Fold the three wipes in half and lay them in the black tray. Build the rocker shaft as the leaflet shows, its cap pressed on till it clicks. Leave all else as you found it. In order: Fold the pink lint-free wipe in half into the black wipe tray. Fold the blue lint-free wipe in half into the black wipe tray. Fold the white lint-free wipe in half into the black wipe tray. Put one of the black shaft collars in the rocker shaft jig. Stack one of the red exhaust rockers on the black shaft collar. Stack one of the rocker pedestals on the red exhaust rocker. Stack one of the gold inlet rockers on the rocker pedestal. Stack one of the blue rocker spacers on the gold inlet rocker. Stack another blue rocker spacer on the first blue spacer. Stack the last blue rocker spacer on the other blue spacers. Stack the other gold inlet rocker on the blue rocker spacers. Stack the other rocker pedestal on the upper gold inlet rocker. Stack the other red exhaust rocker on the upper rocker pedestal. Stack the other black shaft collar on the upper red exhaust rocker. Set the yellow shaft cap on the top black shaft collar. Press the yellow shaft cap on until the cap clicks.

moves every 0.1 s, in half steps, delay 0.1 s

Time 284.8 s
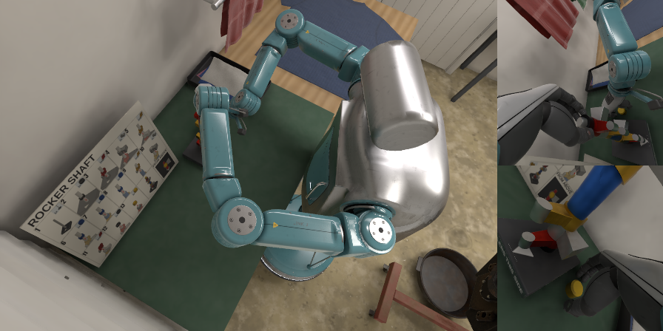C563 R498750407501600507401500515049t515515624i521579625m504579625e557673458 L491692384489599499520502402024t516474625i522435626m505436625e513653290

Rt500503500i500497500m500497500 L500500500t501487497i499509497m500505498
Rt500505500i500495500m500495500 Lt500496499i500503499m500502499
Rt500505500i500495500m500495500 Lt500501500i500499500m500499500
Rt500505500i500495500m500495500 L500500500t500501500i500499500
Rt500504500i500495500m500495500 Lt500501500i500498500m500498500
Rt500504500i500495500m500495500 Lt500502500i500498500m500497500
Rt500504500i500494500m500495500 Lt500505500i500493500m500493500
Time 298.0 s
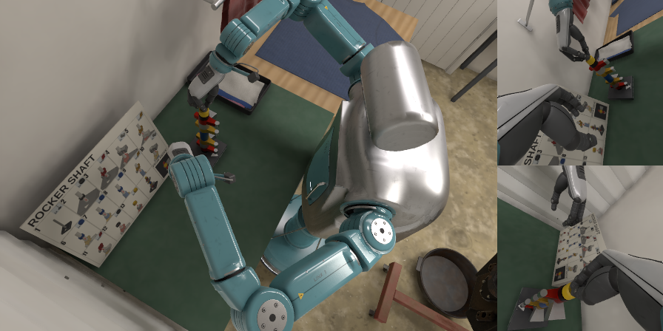C563 R491684383500600503415501447000t514541623i522548625m504550624e556641452 L479683331487599496533500406050t515486625i521421626m505421625e525653249

R500526503
Ri496484492
R499524507
Ri498484491
hold
hold
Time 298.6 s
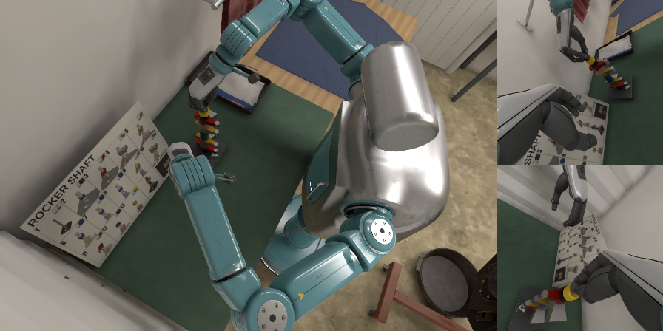C563 R491684383500600502415501447000t512546622i521546624m505551624e556642452 L479683331487599496533500406050t515486625i521421626m505421625e525653249

R501526506t506526487
R501528506
R501532506
hold
R499534504
hold
hold
R501538506
R501540506
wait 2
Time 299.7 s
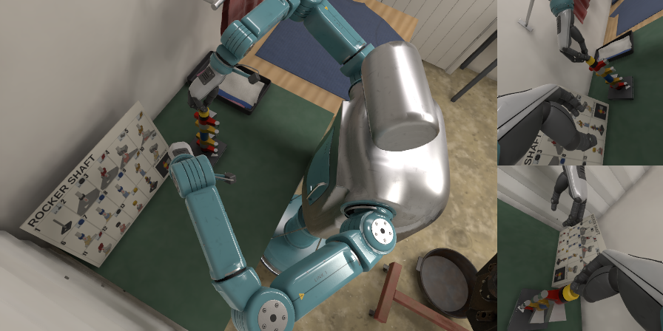C563 R491684383499600502415500447000t513546622i521546624m505551624e556642452 L480683331487599496533500406050t515486625i521421626m505421625e525653249

hold
R501532506
R501522506
R501512506
R502502504
R500496503
R500490503m499490495
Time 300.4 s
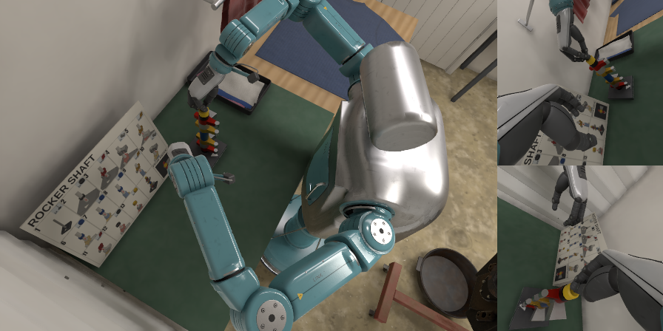C563 R491684383501600503415503447000t513547622i521546624m505552625e556642452 L479683331487599496533500406050t515486625i521421626m505421625e525653249

hold
R500496500
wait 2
Rt507522488i498485492
Rt504510494i500495497m501498498
Rt502486501i502515502m500512501
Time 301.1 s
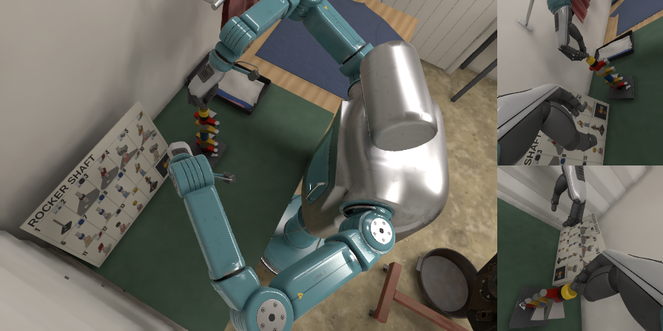C563 R491682383501600503415503447000t512549621i521546624m502551624e556641452 L479683331487599496533500406050t515486625i521421626m505421625e525653249

Rt502472503i502529504m500523503
Rt501472503i501523503m500521502
Rt500480501i499516500m501513500
Rt500491500
Rt501497500
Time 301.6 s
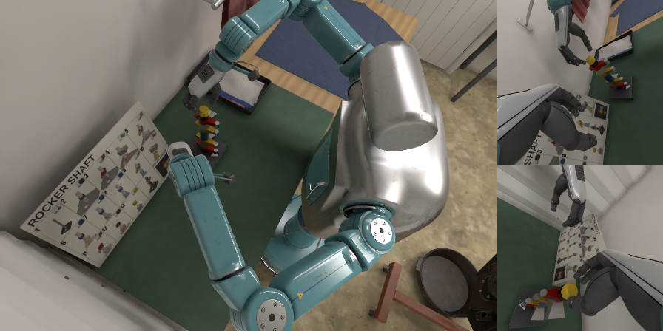C563 R491682383501600503415503447040t513520624i523574626m503575626e556641452 L479683331487599496533500406050t515486625i521421626m505421625e525653249

Ri499501500
Ri499500500
Rm501500500
Ri499499499
hold
Rt501500501
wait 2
R500508500502500504500
R497516500502500507500
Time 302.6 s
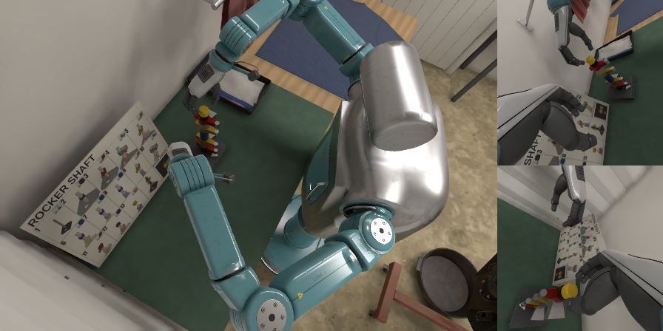C563 R491682383501600503415502447042t515518625i521575625m504576626e556641452 L479683331487599496533500406050t515486625i521421626m505421625e525653249

R497520500502500507500
R500520500
R500518500
R499514502e502498501
R500508500e502498501
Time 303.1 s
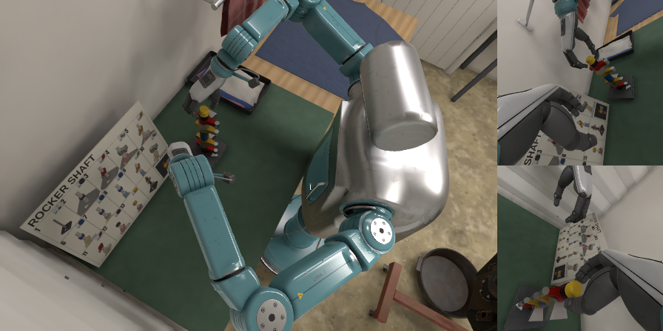C563 R490687384497600505415500447042t515518625i521575625m504576626e556643453 L479683331487599496533500406050t515486625i521421626m505421625e525653249

Re500500500
hold
hold
hold
Rt500506499i500496500m500494499
hold
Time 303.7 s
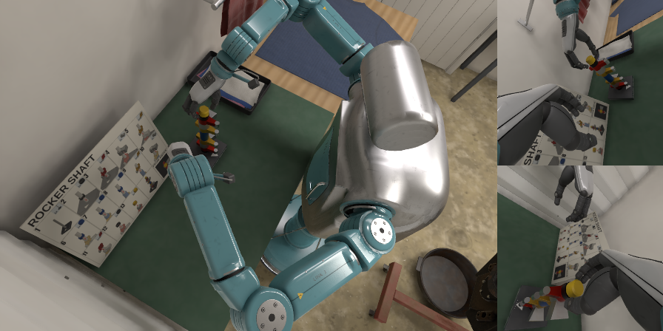C563 R491688383497600505415500447042t515518625i521575625m504576626e556642453 L479683331487599496533500406050t515486625i521421626m505421625e525653249

Rt500505500i500496500m500494500
Rt500503500i500496500m500495500
Rt500503500i500496500m500495500
Rt500504500i500496500m500495500
Ri500496500m500495500
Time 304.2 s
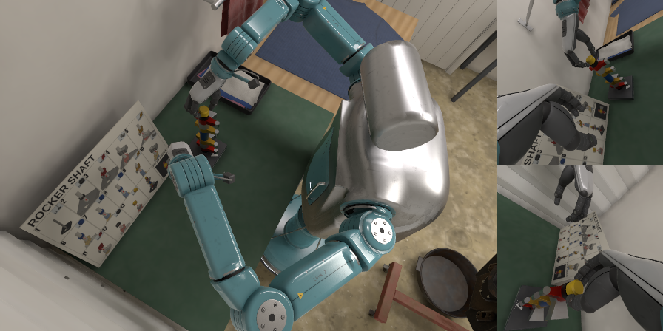C563 R491688383497600505415500447028t515525624i521568625m504567625e556642453 L479683331487599496533500406050t515486625i521421626m505421625e525653249

Rt500499500i501500500m500499500
Rt500504499i500498499m500499499
Rt500507499i500497499
Rt500506499
Rt500506498i500496499m500497499
hold
Rt500506499
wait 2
R500498500
R500496500
R500494500
R500492500
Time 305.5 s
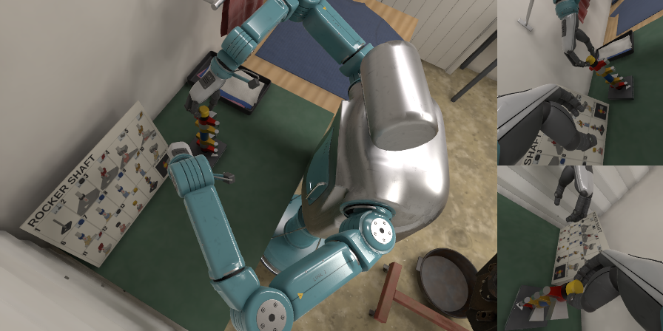C563 R491688383497600505415500447025t515526624i521566625m504565625e556642453 L479683331487599496533500406050t515486625i521421626m505421625e525653249

R500492500
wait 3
R500498500t500503500i500498500m500498500
Rt500501500i500501500m500501500
R500500500t500499500
Rt500499500i500502500m500502500
Rt500498500i500502500m500502500
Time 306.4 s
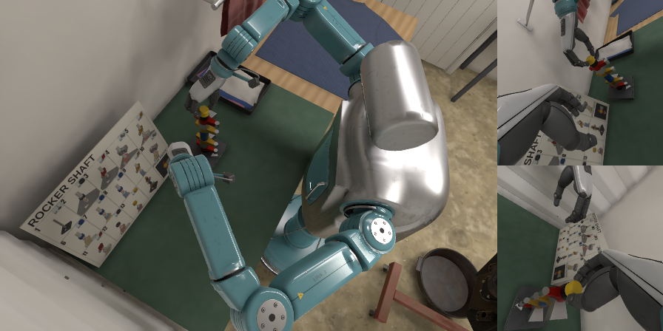C563 R490687383497600505415500447027t515525625i522568625m504566625e556642453 L479683331487599496533500406050t515486625i521421626m505421625e525653249

R500500500t500497500i500503500m500503500
R500488500t500492500i500509500m500510500
R500476500t500488500i500514501m500515500
R500468500t500484500i500517501m500517500
R504466501t500483500i500518500m500517500
R519470505500502500500t500483499i499516499m500516499
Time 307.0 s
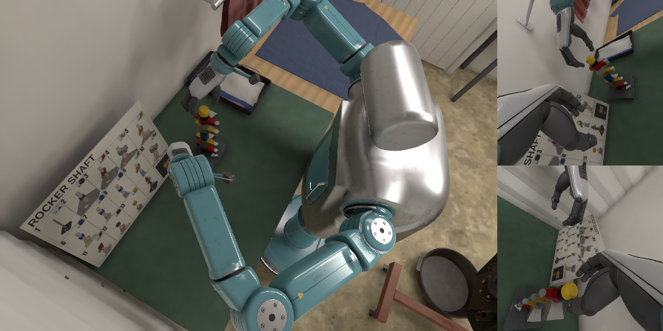C563 R490683384497600505415500447056t515512625i522583626m504582626e556641452 L479683331487599496533500406050t515486625i521421626m505421625e525653249

R537476512502504501500i499509499
R562484519502504501500m500506500e539482531
R578488522502504501500t500498500i500501500e550482540
R582494520501506498500e546486535
R575500515501506498500e542492531
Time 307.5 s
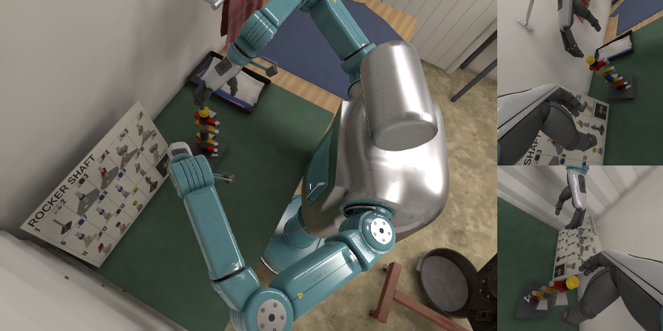C563 R502677387496600506414499450088t515495624i521598625m504599625e564637458 L479683331487599496533500406050t515486625i521421626m505421625e525653249

R569512510503506500500
R568520509503506500500
R563524505501506498500
R556524501500506500500
R544524500
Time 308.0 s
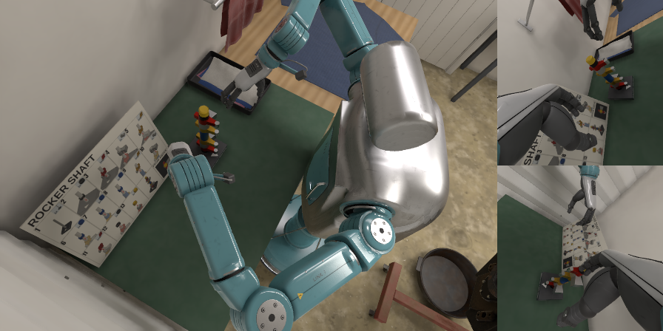C563 R521680390496600507411500455089t515495624i521599625m504599625e573636465 L479683331487599496533500406050t515486625i521421626m505421625e525653249

R531518500501502498500
R517512498
R506504499
R500500500500500500500
hold
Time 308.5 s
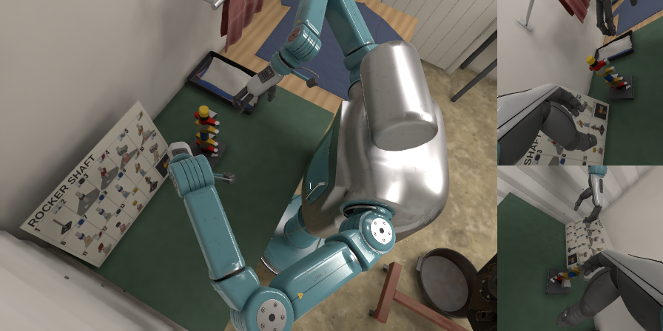C563 R528684390496600508410500457089t515495624i521599625m504599625e575637467 L479683331487599496533500406050t515486625i521421626m505421625e525653249

hold
R500500500
hold
hold
hold
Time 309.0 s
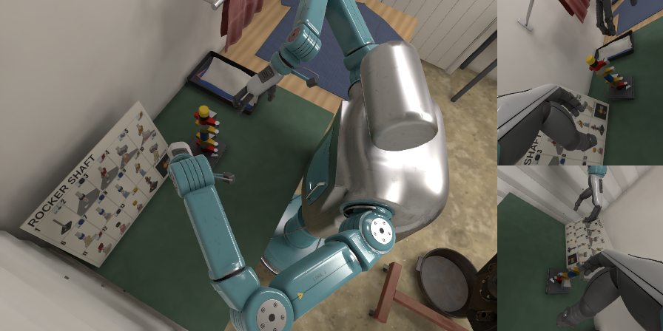C563 R528684390496600508410500457089t515495624i521599625m504599625e575637467 L479683331487599496533500406050t515486625i521421626m505421625e525653249

hold
hold
hold
hold
hold
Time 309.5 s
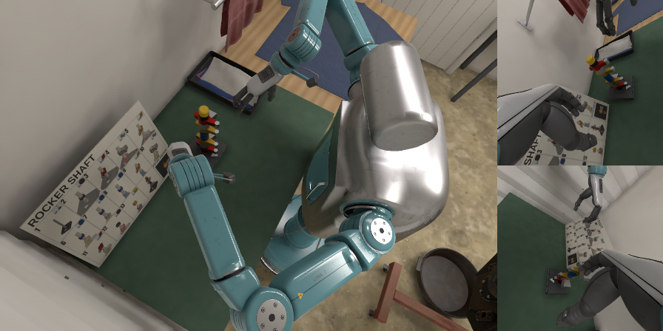C563 R528684390496600508410500457089t515495624i521599625m504599625e575637467 L479683331487599496533500406050t515486625i521421626m505421625e525653249

done
